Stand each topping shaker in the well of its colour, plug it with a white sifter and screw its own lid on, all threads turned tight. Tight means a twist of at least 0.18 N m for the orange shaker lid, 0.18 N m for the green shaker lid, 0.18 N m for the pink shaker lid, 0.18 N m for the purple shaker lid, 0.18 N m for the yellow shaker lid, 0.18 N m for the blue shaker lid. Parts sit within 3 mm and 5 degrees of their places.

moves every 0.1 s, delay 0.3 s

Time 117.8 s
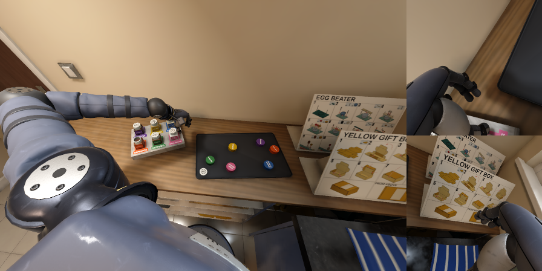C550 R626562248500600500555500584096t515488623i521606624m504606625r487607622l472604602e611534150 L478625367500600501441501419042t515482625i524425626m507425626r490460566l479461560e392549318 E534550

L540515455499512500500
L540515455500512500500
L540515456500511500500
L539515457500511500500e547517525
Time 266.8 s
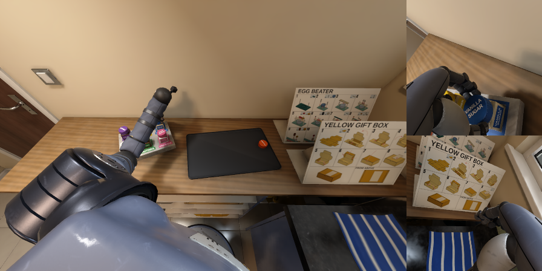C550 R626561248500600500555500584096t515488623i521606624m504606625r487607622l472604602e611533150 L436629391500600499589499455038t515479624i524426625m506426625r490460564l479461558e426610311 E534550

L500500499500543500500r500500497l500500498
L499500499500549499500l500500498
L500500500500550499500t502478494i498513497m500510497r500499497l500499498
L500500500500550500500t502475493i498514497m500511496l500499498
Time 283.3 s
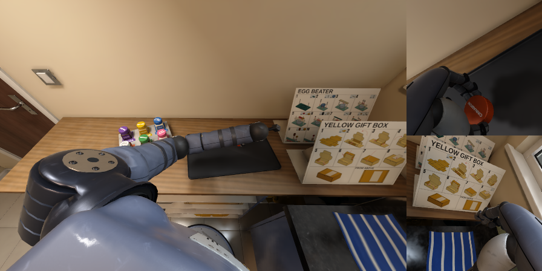C550 R626562248500600500555500584096t515488623i521606624m504606625r487607622l472604602e610533150 L546638360501600500527500404037t515480624i524428625m506427625r490459557l479460552e473603325 E534550

L437491497499484501500r500498499l500499500e448443537
L433490496499484501500e449451522
L434490495499484501500e450460510
L435490494499484501500e451462503
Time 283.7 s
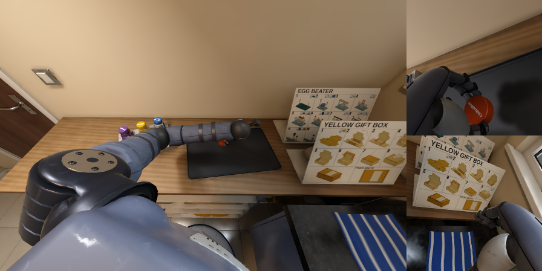C550 R626562248500600500555500584096t515488623i521606624m504606625r487607622l472604602e610533150 L523634359501600501545500411037t515480624i524428625m506427625r490458556l478459551e454594335 E534550

L436489494499483501500e451467496
L437489495499483501500e450472489
L436490496499484500500
L436490496499484500500
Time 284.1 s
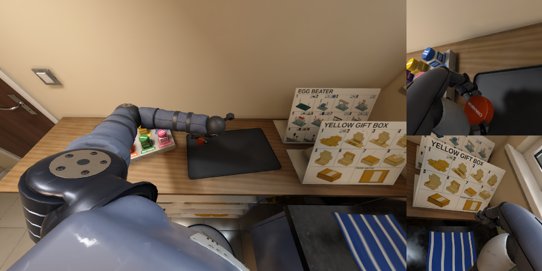C550 R626562248500600500555500584096t515488623i521606624m504606625r487607622l472604602e611533150 L495630356500600501565500424037t515480624i524428625m506427625r490457556l478458551e432576340 E534550

L436490495499484501500
L437490494500484501500
L438490495500484500500
L438490495500485500500
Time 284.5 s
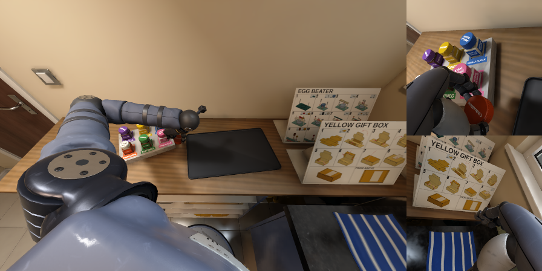C550 R626561248500600500555500584096t515488623i521606624m504606625r487607622l472604602e611533150 L467625354501600500582500443037t515480624i524428625m506427625r490457556l478458551e409564332 E534550

L437490495500485501500
L438490495500484501500
L441492495500484500500
L448495496500485500500
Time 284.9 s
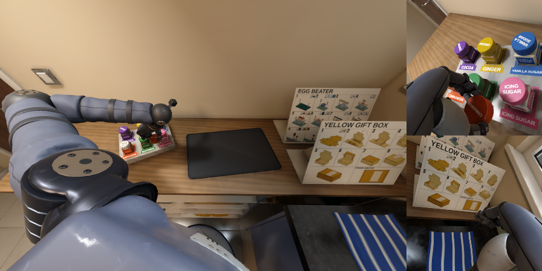C550 R626561248500600500555500584096t515488623i521606624m504606625r487607622l472604602e611533150 L439621352500600500593500464037t515480624i524428625m506427625r490457556l478458551e391549317 E534550

L457499497500485500500
L470504498500487500500
L482507499500491501500
L492507500
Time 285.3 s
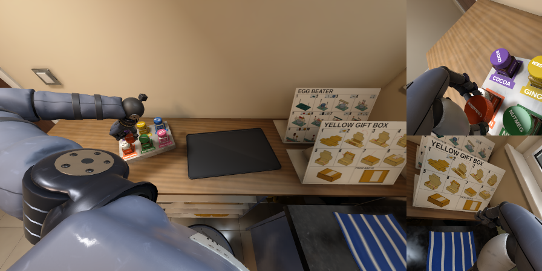C550 R626561248500600500555500584096t515488623i521606624m504606625r487607622l472604602e611533150 L413618350500600500599500487037t515480624i524428625m506427625r490457556l478458551e382535301 E534550

L499506500499499500500
L501505500
L500503500
L500502500
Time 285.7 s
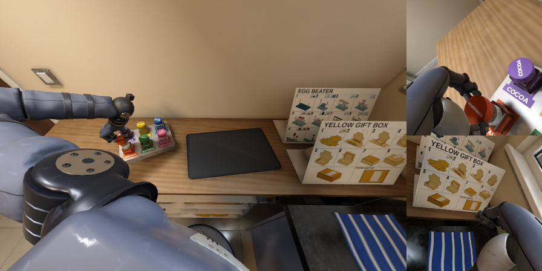C550 R626561248500600500555500584096t515488623i521606624m504606625r487607622l472604602e611533150 L404620349500600500600500501037t515480624i524428625m506427625r490457556l478458551e382533298 E534550

hold
hold
hold
L500502500
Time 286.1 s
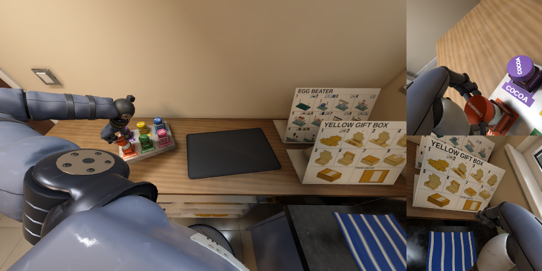C550 R626561248500600500555500584096t515488623i521606624m504606625r487607622l472604602e611533150 L404622349500600500600500501037t515480624i524428625m506427625r490457556l478458551e382534299 E534550

L500504501
L500505501
L500505501
L499506500
L499506500
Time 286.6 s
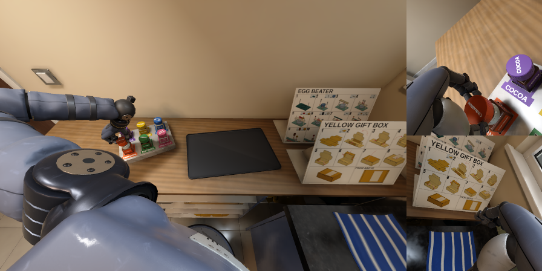C550 R626561248500600500555500584096t515488623i521606624m504606625r487607622l472604602e611533150 L404623349500600500600500501037t515480624i524428625m506427625r490457556l478458551e382534300 E534550

L500505500
L500505500
L500505500
L500506500
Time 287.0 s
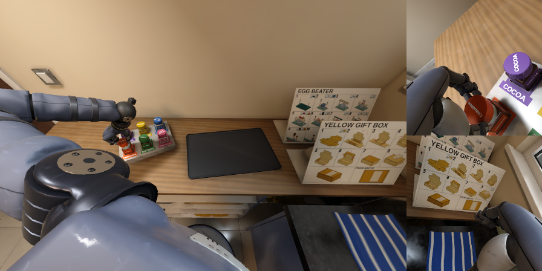C550 R626561248500600500555500584096t515488623i521606624m504606625r487607622l472604602e611533150 L404625349500600500600500501037t515480624i524428625m506427625r490457556l478458551e382535301 E534550

L500505500
L500503500
hold
hold
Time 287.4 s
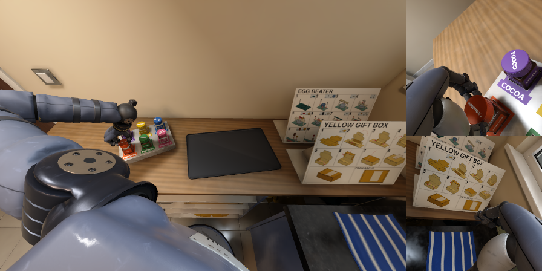C550 R626561248500600500555500584096t515488623i521606624m504606625r487607622l472604602e611533150 L404628349500600500600500501037t515480624i524428625m506427625r490457556l478458551e383536302 E534550

hold
L500501500501514500500
L500501500501529500500
L500501500500541500500e495481479
L500501500500548500500
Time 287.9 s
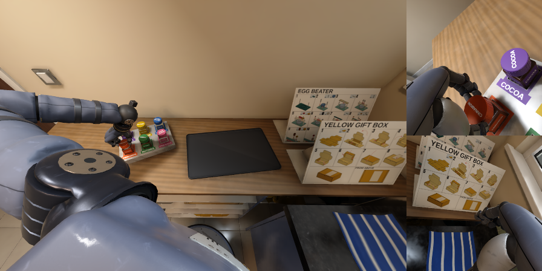C550 R626561248500600500555500584096t515488623i521606624m504606625r487607622l472604602e611533150 L404628349500600500600500501037t515480624i524428625m506427625r490457556l478458551e383536302 E534550

L500501500500551500500
L500501500500551500500
L500501500500551500500
L501501500500552500500
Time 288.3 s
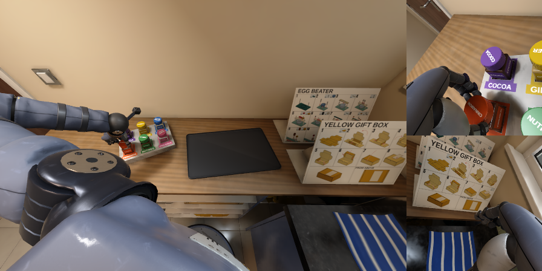C550 R626561248500600500555500584096t515488623i521606624m504606625r487607622l472604602e611533150 L404628350500600500585500447037t515480624i524428625m506427625r490457556l478458551e381528294 E534550

L500501500500551500500
L500501500500551500500
L500501500500551500500
L500501500500550499500
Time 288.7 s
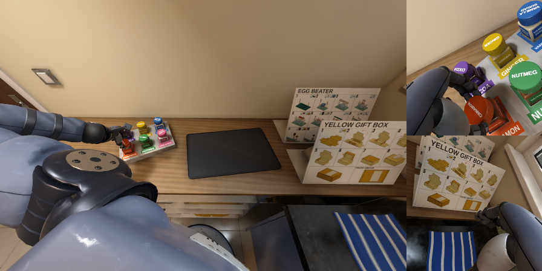C550 R626561248500600500555500584096t515488623i521606624m504606625r487607622l472604602e611533150 L404628349499600500523500403037t515480624i524428625m506427625r490457556l478458551e382517285 E534550

L500501500499550499500
L500501500499551500500
L500501500500551500500
L500501500500550500500e500522524
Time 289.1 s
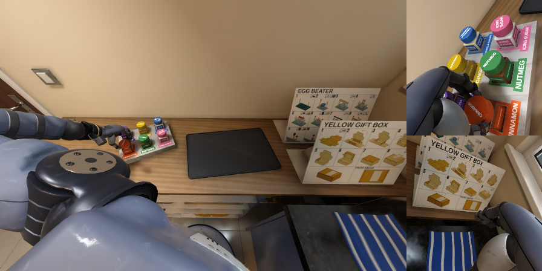C550 R626561248500600500555500584096t515488623i521606624m504606625r487607622l472604602e611533150 L404628349499600501448500414037t515480624i524428625m506427625r490457556l478458551e380520279 E534550

L500501500499550500500
L500501501499547500500
L500501501499529500500
L501501501499510500500
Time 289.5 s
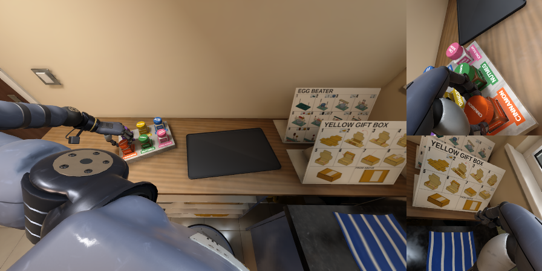C550 R626561248500600500555500584096t515488623i521606624m504606625r487607622l472604602e610533150 L403628349499600501403500475037t515480624i524428625m506427625r490457556l478458551e379529287 E534550

hold
L500501500
Lt502479495i499511498m500511497
L500500500500500500500t501493499i499504499m500504499
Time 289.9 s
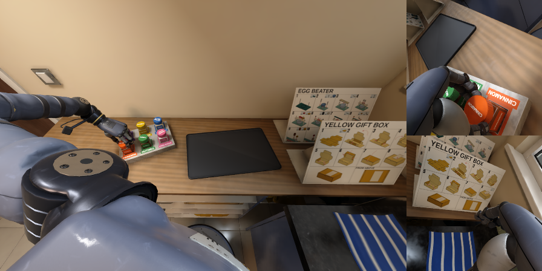C550 R626561248500600500555500584096t515488623i521606624m504606625r487607622l472604602e610533150 L403629349500600500402500520037t515480624i524428625m506427625r490457556l478458551e380534295 E534550

Lt500501500i500499500m500499500
Lt500502500i500498500m500498500
L500500500500497500500t500503500i500497500m500497500
L500500500500485500500t500504500i500496500m500496500
